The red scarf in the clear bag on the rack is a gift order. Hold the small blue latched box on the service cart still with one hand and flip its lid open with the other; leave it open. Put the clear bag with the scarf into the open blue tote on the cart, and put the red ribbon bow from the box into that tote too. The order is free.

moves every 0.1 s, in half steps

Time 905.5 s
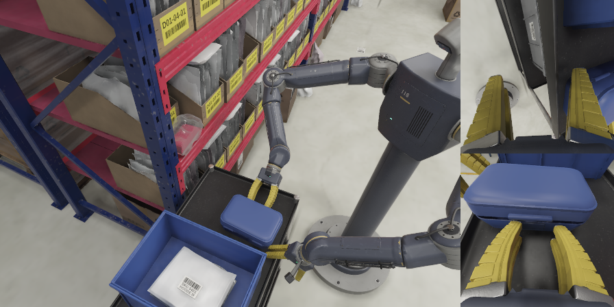C546 R526770430458550425414504551056e549696549 L546778371465591520420459545110e639681340

R497492494500498500500 L498502503
R497484494499494497500 L499502502
R495476493498490496500
R493470492497486494500
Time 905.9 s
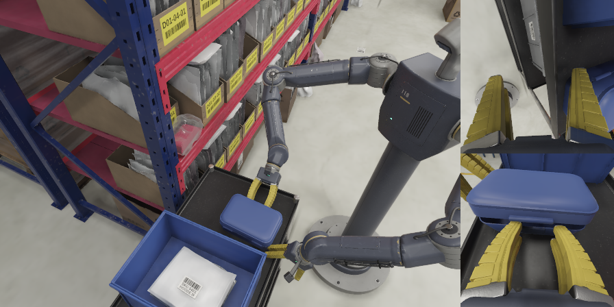C546 R526767429462550422412505547056e549693549 L546778371465591520420459544110e639681340

R493466489497486494500 L501500503
R492464486497486494500
R493466484497486494500 L499500502
R490470485497488494500
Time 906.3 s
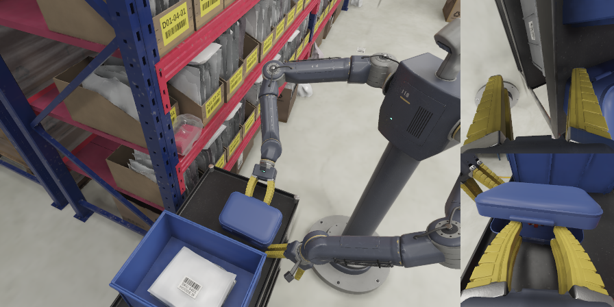C546 R524759426473550418408511537056e548686549 L546778371465591520420459545110e639681340

R494482490
hold
R502500501500500500500
hold
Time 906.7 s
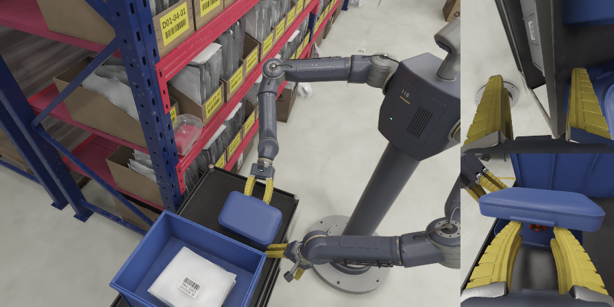C546 R523757425476549416407512534056e547684549 L546778371465591520420459545110e639681340

R498500499
R495490493
R492476486
R487460479 L499500502
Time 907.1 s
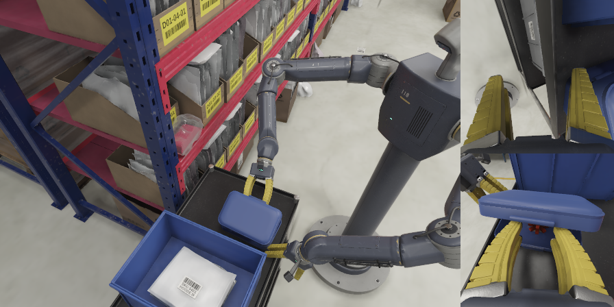C546 R522754423476549416407512534057e547682547 L546778371465591520420459545110e639681340

R483450469
R479448457502502501500
R474450450503504502500
R469456442505506503500 L497502501
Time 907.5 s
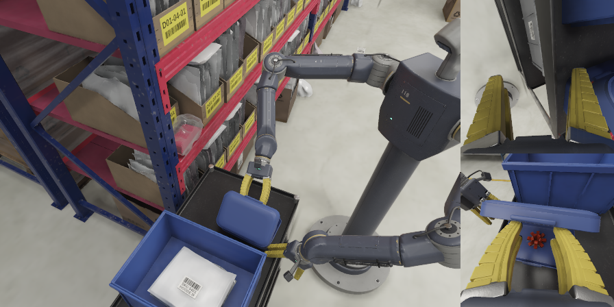C546 R518743415474550417407512536056e545671538 L546778372465591520420459545110e639681340

R466462436504506505500
R463474432506508506500
R461484431508510507500
R465494433508512507500 L500500500
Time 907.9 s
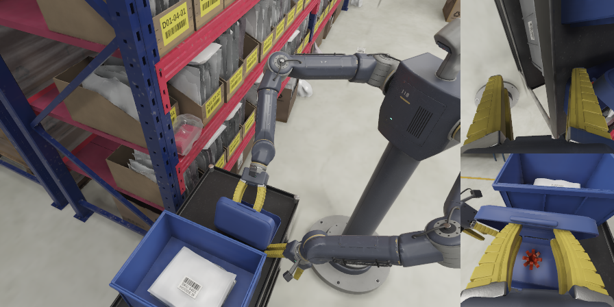C546 R510737400468552421409506541056e547661519 L545779372465591520420459545110e638681341

R467502441508512507500
R475508455506510506500 L499500502
R482508467506508506500
R490506485
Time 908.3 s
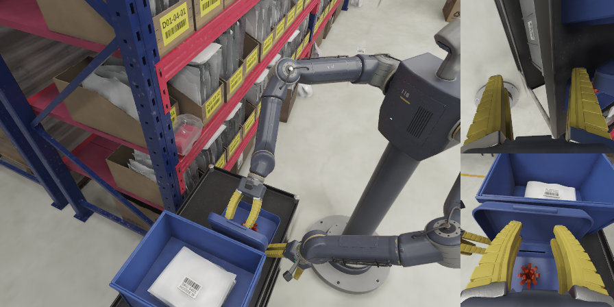C546 R504738390461554426412501547056e550658502 L545779372465591520420459545110e638681341

R497500494502502501500
R499500502
hold
hold
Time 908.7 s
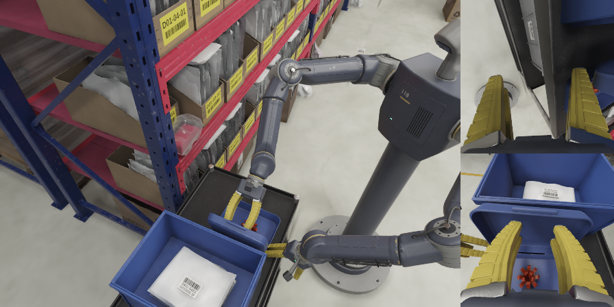C546 R504738389460555427412500548056e551658501 L545779372465591520420459545110e638681341

hold
R506512513506500497534 L503500499500500500460
R516522528511500493500 L503500499498500499460
R529534542518498489500 L500498500498498499460
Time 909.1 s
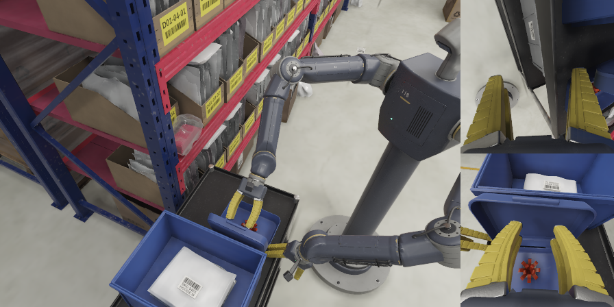C546 R506741393462560430412500548057e551655500 L546779372465592520420460545110e638681341

R533542554523498488500 L494498503
R530538552522498490500e515458483 L492498502499498497500
R525532545519500491500e507476495 L492498502499498497460
R522532541519500491500e502488501 L492496502498498499460
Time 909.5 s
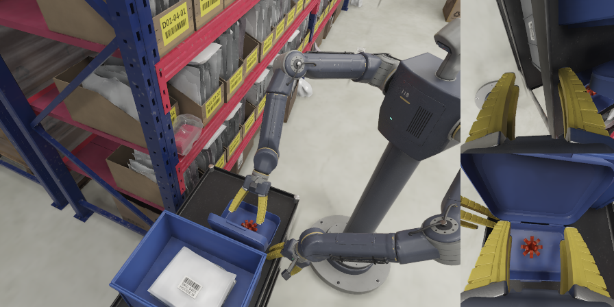C546 R512749404467572439412500547091e553648499 L544778372466592519419461544069e636680342

R525536540519498491500e500494504 L492496502498496499460
R528546547520498489500e498502508 L486494504498496496460
R530556552520498489500e493516512 L483492506499496495460
R526560543514498492500e486538524 L483492506498496496465
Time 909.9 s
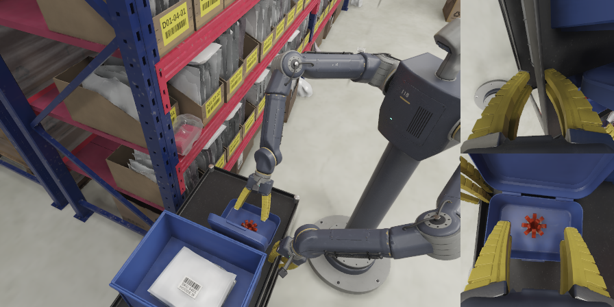C546 R518760414474582450411500546091e552649502 L541777374468593516417464542016e633679345

R519556527507500495500e482554531 L486494504498496496500
R511548518504500498500e483558534 L492496502
R504532509e487550527 L492494502500498500500
R500516504e493528517
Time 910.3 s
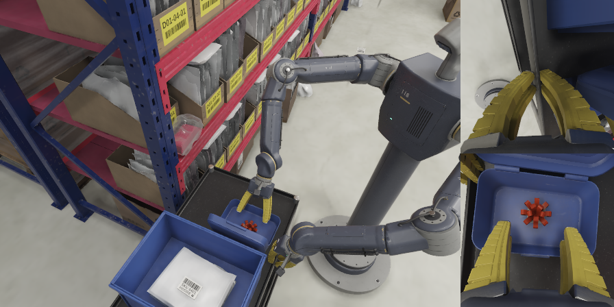C546 R520769417475584452411500546091e548661508 L539776374470594514415466541005e631679348

Re497508505
L496496502
L497496501
hold
hold
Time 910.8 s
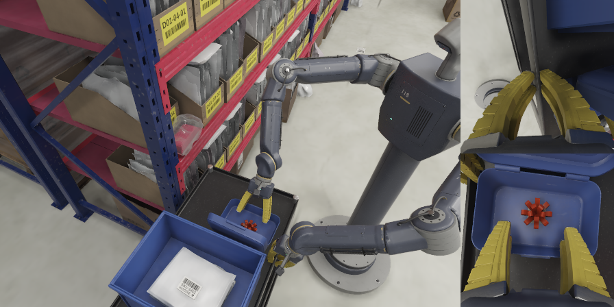C546 R520769417475584452411500546091e548662509 L539776374470594514415466541005e630679348

R506500506e496508514 L500496507
R510500515e492514530 L505496512
R514500527e490522550 L509496524
R520500537e488530565 L516496532
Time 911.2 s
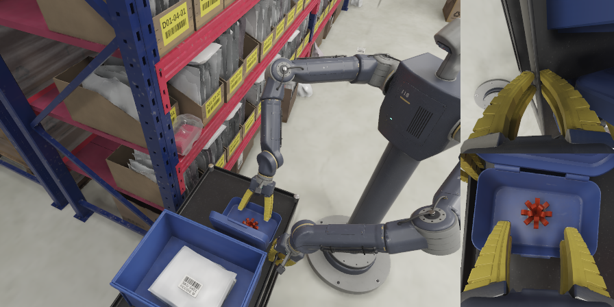C546 R522769420475584452411500546091e547664515 L540776376469594514415466541005e630678348

R528500551500502500500e489540586 L520496544
R535500562e492544597 L525496552
R539500572e497534596 L527496560
R542500575498502499500 L530496564500502500500
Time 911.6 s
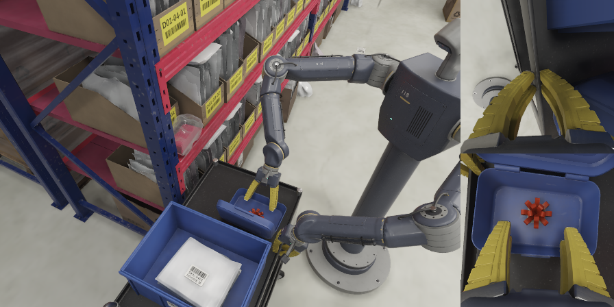C546 R529769433475584452412500547091e545672534 L545776385469594514415466541005e630674348

R542500578 L533496566
R544500579500502500500 L534496564
R543500576 L538496562
R543500574 L536496561503504499500
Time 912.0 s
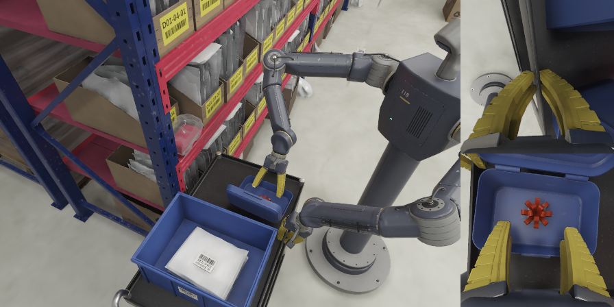C546 R538769450473584453412500548091e547675552 L552776398469594513415466540005e628671350

R542500571500502500500 L535496560e501510498
R540500567 L532496556502506501500
R532500556 L526496547
R525500545 L520496537
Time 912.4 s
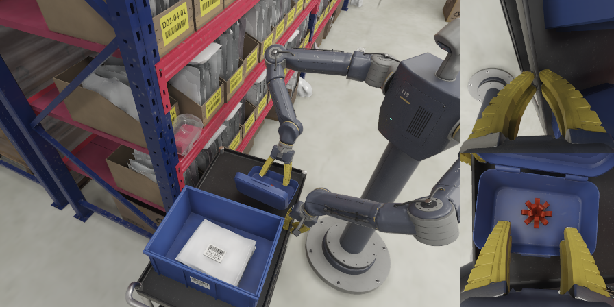C546 R547769465473584453413499549091e551676567 L558776409470594514415467540005e627672351

R517500531499502497500 L513498526
R511502518 L506498517
R505502507 L502498508
hold
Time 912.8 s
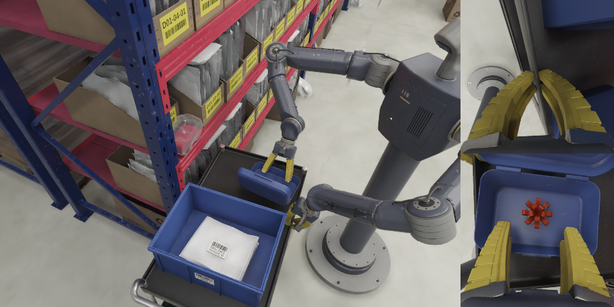C546 R549769469473584453413500550091e553677572 L560776413470594514415467540006e626672352

hold
hold
R494496487500498500500
R486494473
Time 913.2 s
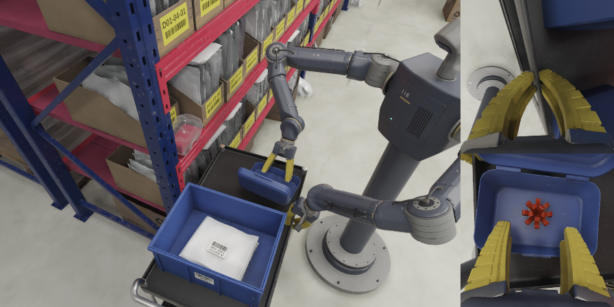C546 R549768468473584453413500549091e552676571 L560776413470594514415467540006e626672352

R478490459500496500500
R474490453500494500500
R477496456
R482508467500498500500
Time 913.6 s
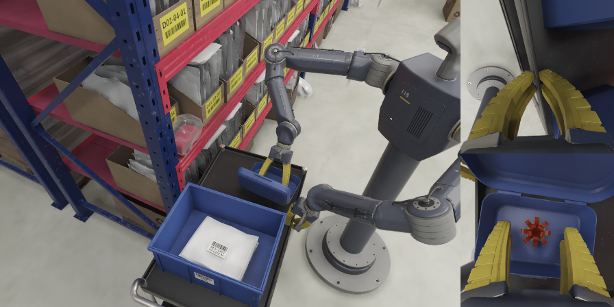C546 R544767459475584452412500547091e549674562 L560776413470594514415467540006e626672352

R491520481
R494526490
R498528496 L501496503
R498524496
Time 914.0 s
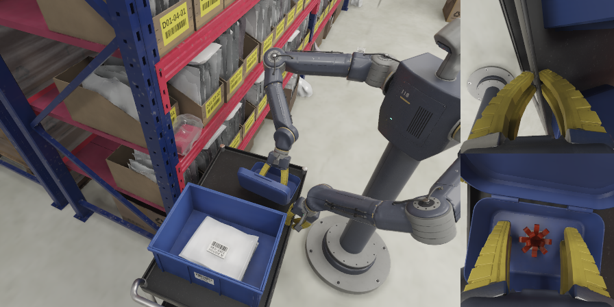C546 R542772456475584452411500546091e548677558 L560776413470594514415467540006e626672352

R501516498
R500504500
hold
R502504501500500500490
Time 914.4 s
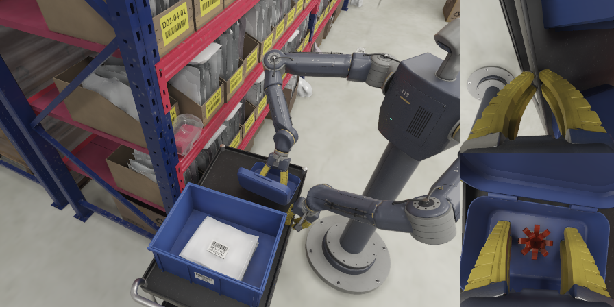C546 R542774456475584452411500546091e548678557 L560776413470594514415467540006e626672352

R502504501500500500490
R502504501500500500490
hold
R500504500501500498490
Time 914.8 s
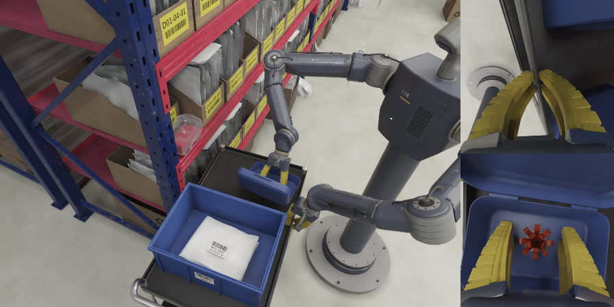C546 R542773456475584452411500546083e548678557 L560776413470594514415467540006e626672352

R500506500501500498490
R500506500500500500490 L500498500
R502504501498500499490
hold
